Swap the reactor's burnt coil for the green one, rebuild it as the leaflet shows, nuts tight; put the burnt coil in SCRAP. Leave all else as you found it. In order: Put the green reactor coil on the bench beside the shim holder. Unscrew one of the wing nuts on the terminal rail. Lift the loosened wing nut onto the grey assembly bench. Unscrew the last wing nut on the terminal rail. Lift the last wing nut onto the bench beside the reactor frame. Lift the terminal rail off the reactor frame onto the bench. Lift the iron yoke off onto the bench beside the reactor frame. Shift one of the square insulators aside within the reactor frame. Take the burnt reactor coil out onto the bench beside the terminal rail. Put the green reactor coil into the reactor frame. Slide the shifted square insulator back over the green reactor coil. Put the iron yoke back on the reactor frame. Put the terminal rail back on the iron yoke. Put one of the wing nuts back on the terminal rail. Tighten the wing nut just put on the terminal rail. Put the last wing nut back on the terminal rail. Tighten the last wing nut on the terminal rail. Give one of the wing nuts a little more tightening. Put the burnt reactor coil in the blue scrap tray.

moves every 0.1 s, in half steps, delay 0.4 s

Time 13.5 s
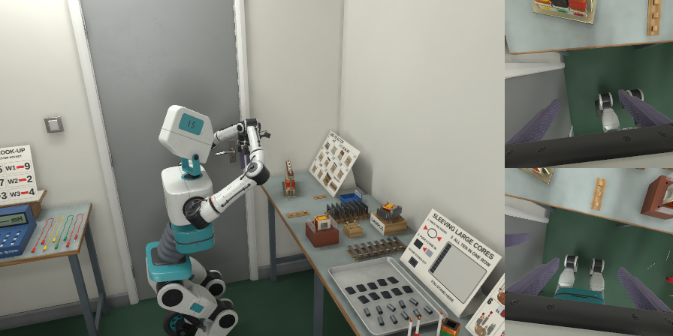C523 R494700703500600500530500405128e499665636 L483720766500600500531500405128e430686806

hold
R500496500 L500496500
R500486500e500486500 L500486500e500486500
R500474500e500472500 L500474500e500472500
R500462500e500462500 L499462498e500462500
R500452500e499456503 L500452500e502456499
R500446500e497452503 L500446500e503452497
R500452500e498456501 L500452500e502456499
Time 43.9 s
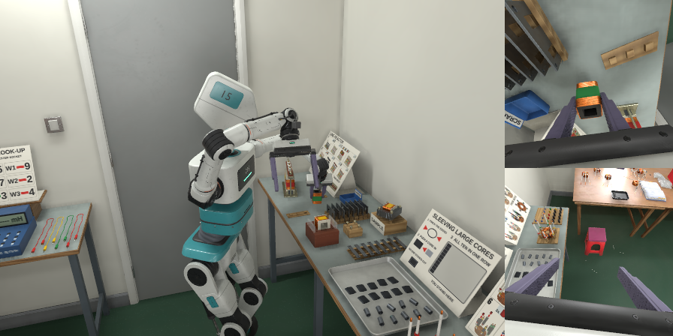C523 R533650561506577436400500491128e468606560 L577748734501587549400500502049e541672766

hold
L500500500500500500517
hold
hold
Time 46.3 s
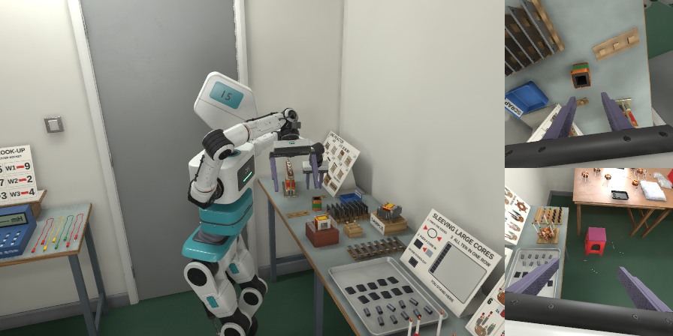C523 R533650561506577436400500491128e468606560 L573732739501595533400500502055e527669778

L446486571486498501495e403518517
L447496568488498503500e404494512
L449502566490500502496e405476505
Re500502500 L454504559492500501500e418470498
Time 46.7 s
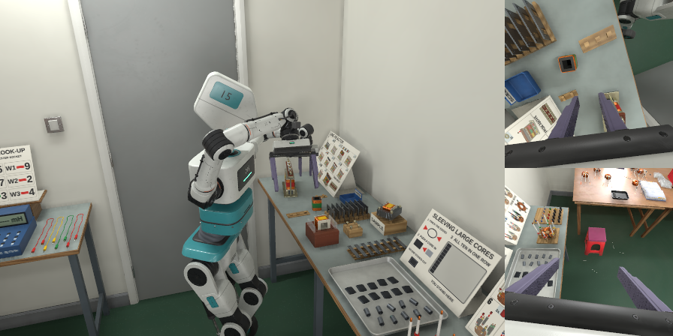C523 R533650561506577436400500491128e468606560 L563720752501599513400500502043e504670787

L463504549e433464494
L479504528498500501500e462480496
L493502509e488494498
hold
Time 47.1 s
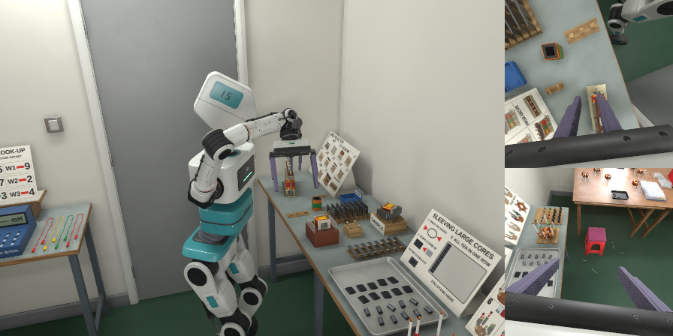C523 R533650561506577436400500491128e468606560 L551718767500600503400500502034e483670790

hold
L500518500500498500500
L501536502500496500500
L501540502
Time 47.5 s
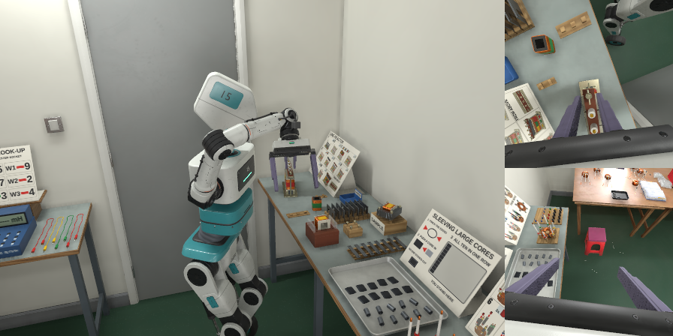C523 R533650561506577436400500491128e468606560 L546719773500600500400500502034e473666789

L500534500
L500520500
hold
hold
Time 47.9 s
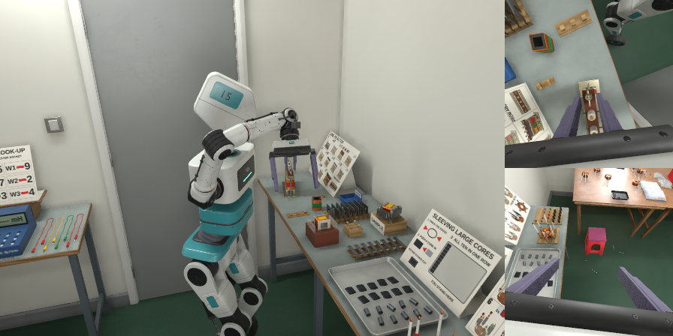C523 R533650561506577436400500491128e468606560 L546723774500600500400500500034e473666789

L500498500500500500466
hold
L502500499
hold
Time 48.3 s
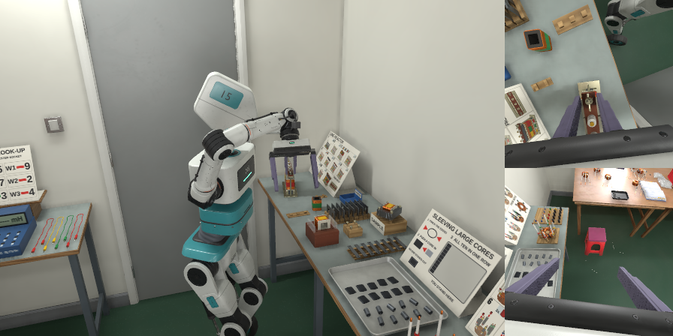C523 R533650561506577436400500491128e468606560 L546728774500600500400500500034e472665789

hold
hold
hold
hold
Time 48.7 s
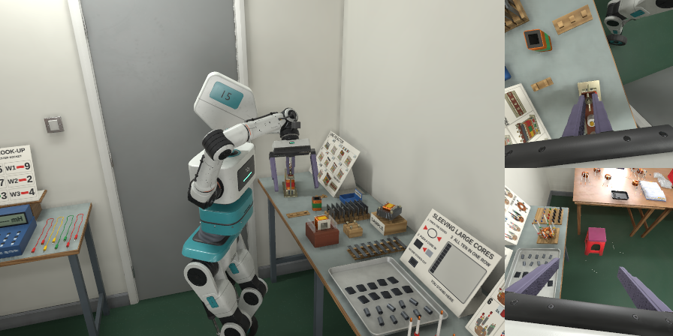C523 R533650561506577436400500491128e468606560 L546728774500600500400500500015e472665789

L502500499500456500500
L502500499500412500500e498502501
L502500499500396500500
L502500499500396500500
L502500499500394500500
L502502499500394500500e500498500
L502502499500396500500
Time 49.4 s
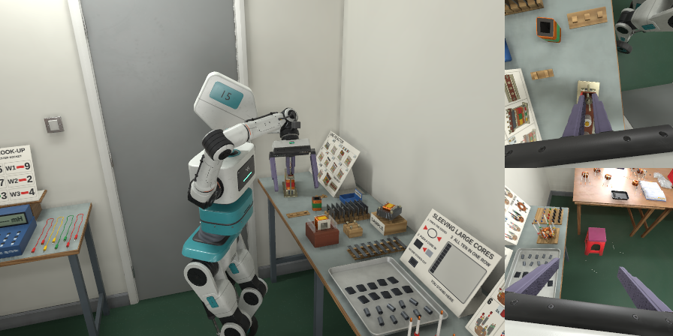C523 R533650561506577436400500491128e468606560 L546728774500600500405500469015e473665789

L502502499500404500500
L502502499500438500500
hold
hold
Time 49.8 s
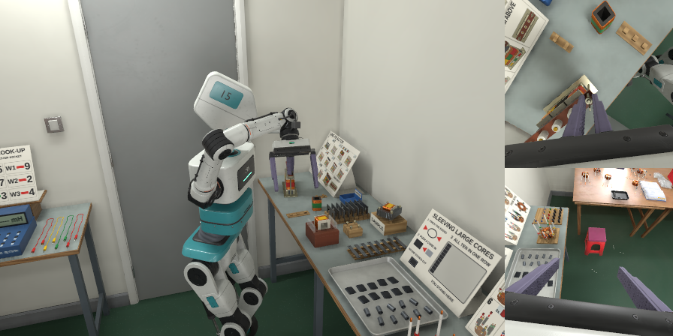C523 R533650561506577436400500491128e468606560 L546727774500600500455500411015e472664789

hold
L502502499500500500523
hold
hold
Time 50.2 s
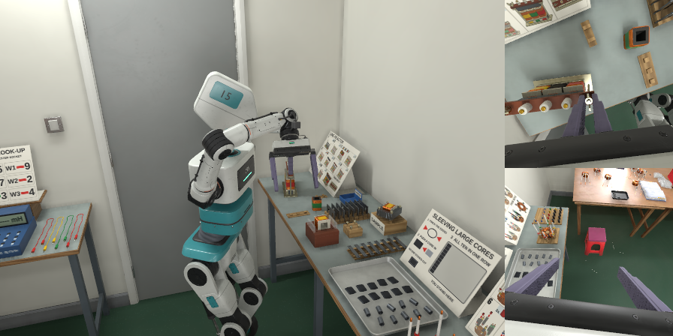C523 R533650561506577436400500491128e468606560 L546727774500600500500500400015e472663788

hold
hold
hold
L497498499
L494496496
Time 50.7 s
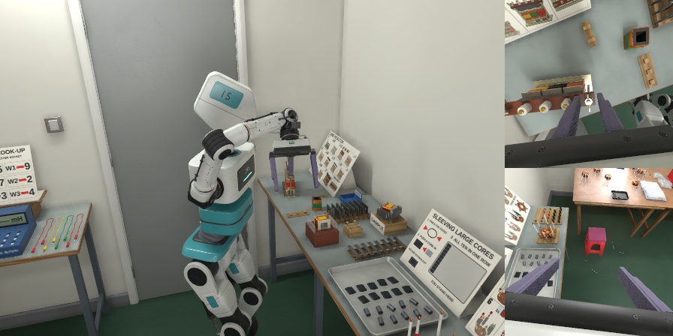C523 R533650561506577436400500491128e468606560 L546728774500600500501500400038e472663788

L486496493e488504498
L477498490e475508497
L472502483
L477502475
L489500466
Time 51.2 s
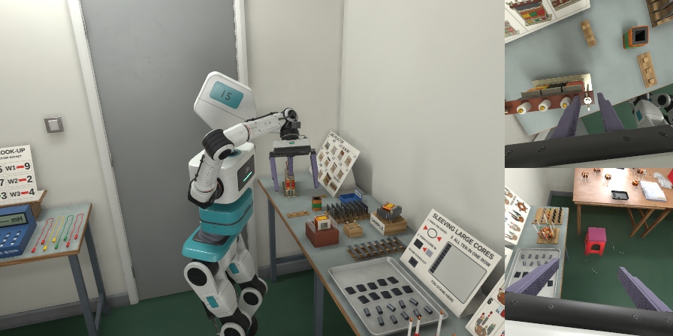C523 R533650561506577436400500491128e468606560 L545727773500600500500500400038e472663788

L504500462
L516500466
L532500479
L540500493
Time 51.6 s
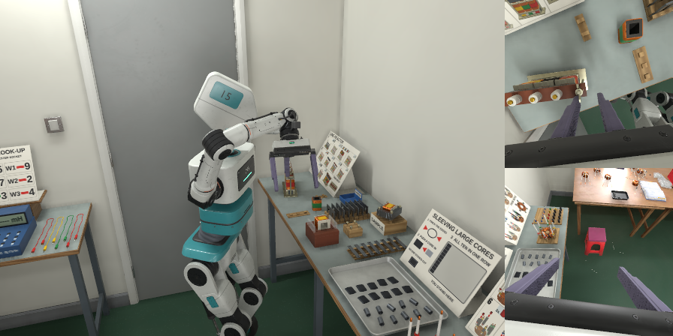C523 R533650561506577436400500491128e468606560 L540727769500600500501500400039e467663788

L545500499
L540500510
L527500524
L512500536e498508501
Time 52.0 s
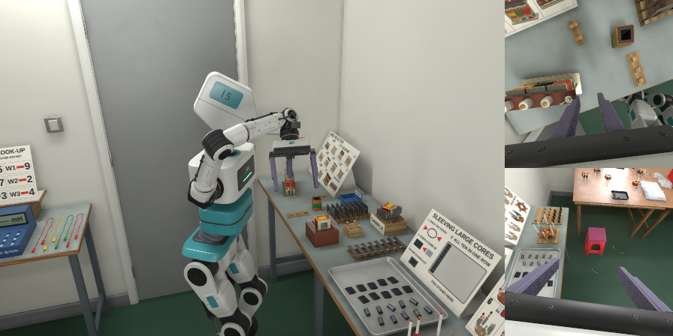C523 R533650561506577436400500491128e468606560 L544727763499600500501500400038e473663789

L498500539
L486500536
L469500521502500499500
L460500507
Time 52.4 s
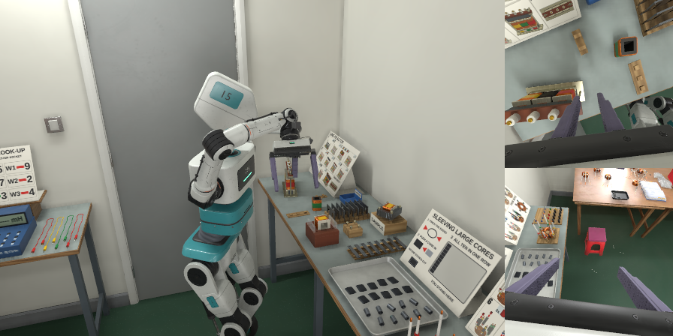C523 R533650561506577436400500491128e468606560 L551727766499600499501499400037e480663789

L453500501
L458500493
L471500477
L487500467
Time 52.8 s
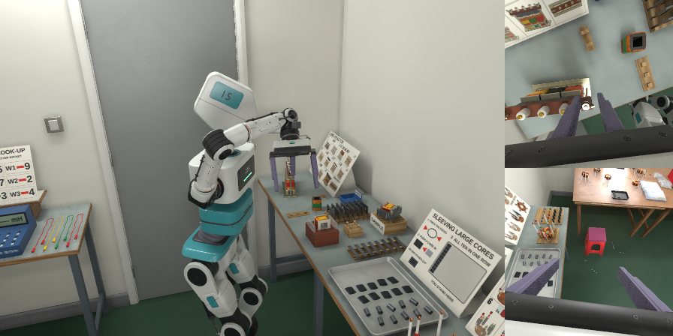C523 R533650561506577436400500491128e468606560 L548727772500600500500500400038e475664789

L500500461
L514500464
L529500476
L541500488e546506508
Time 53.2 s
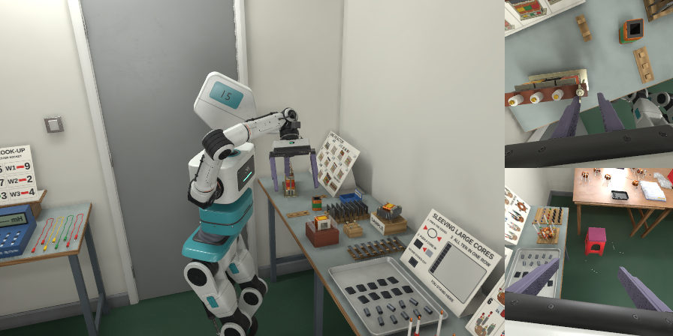C523 R533650561506577436400500491128e468606560 L540727769500600500500500400039e467663787

L544500498e550512506
L542500507e538508504
L529500523
L514500535
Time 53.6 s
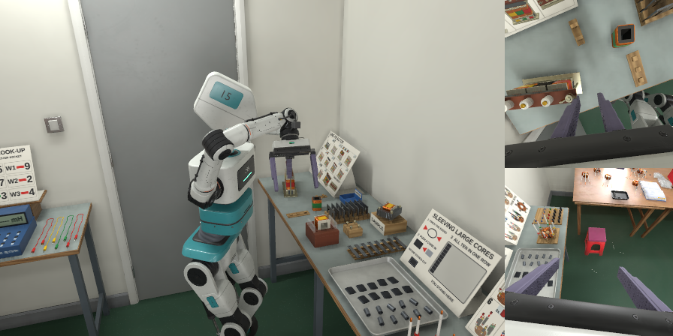C523 R533650561506577436400500491128e468606560 L544727764499600500501500400039e472663788

L503500540
L488500535
L470502523
L459500510
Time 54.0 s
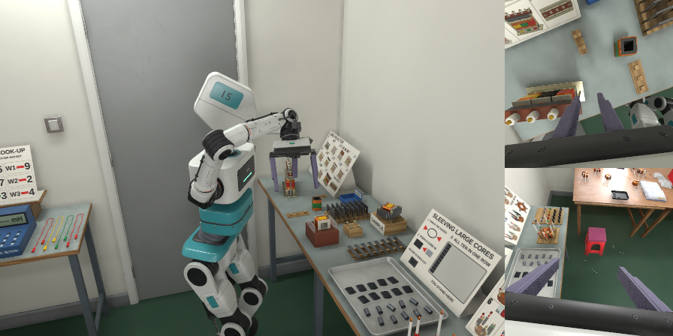C523 R533650561506577436400500491128e468606560 L551727766499600500500500400037e480664789

L454500503
L458500493
L470500479e479504495
L482500477
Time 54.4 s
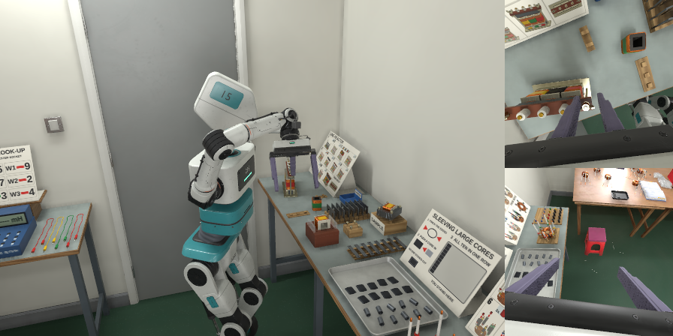C523 R533650561506577436400500491128e468606560 L548727772500600500500500400038e476663789

L492500486
hold
hold
hold
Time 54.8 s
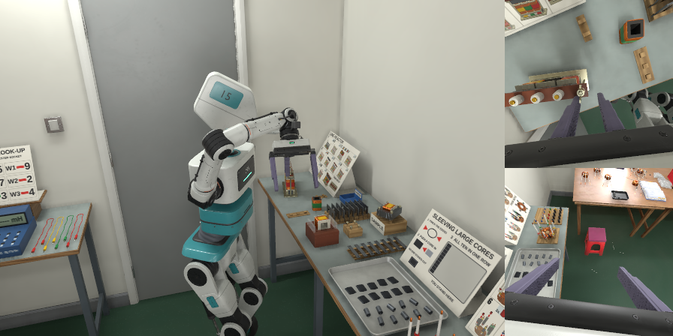C523 R533650561506577436400500491128e468606560 L540727770500600500500500400038e467663787

L503500481
L510500466
L522500470
L536500482
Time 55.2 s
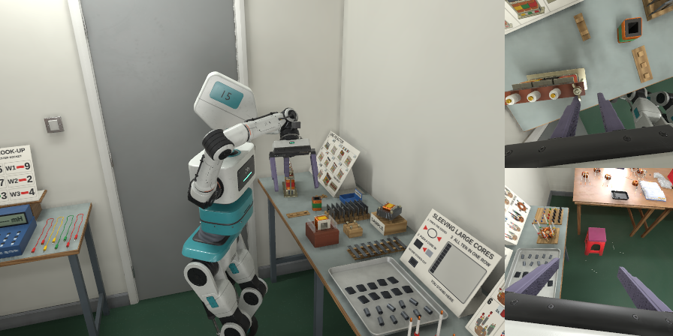C523 R533650561506577436400500491128e468606560 L540727769500600500501500400039e467663787

L543500494
L545500499
L536500514
L524500527
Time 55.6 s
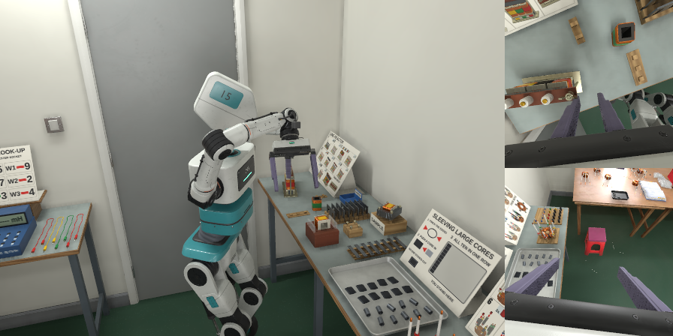C523 R533650561506577436400500491128e468606560 L543727764500600500501500400038e471663788

L510500537e500508500
L498500539e485508500
L482500531e469498497
L466500518e457494495
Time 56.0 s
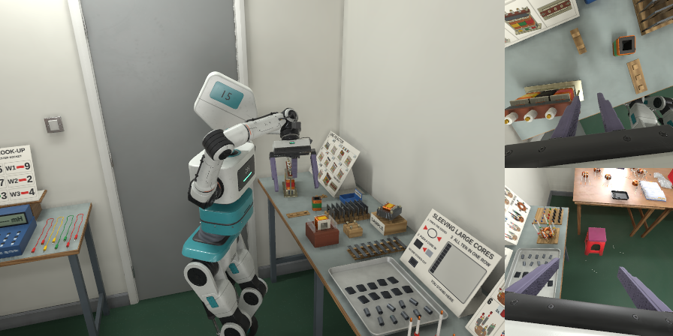C523 R533650561506577436400500491128e468606560 L551727765499600500500500400038e480663789

L458500508e455496494
L455500501e457500494
L461502488
L473500474
